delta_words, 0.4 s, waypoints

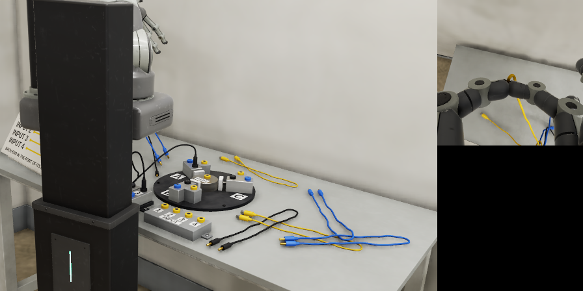R -296 228 2045, 23 85 48, 90 0 -44, 0, tips 0 -13 159, 30 94 176, 0 6 161, -30 95 176. Base. Camera 636, 2 30 96, 100 -6 0

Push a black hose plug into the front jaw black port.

R right 0 open 1t500518486i500501500m500472477r500499500 B500500500
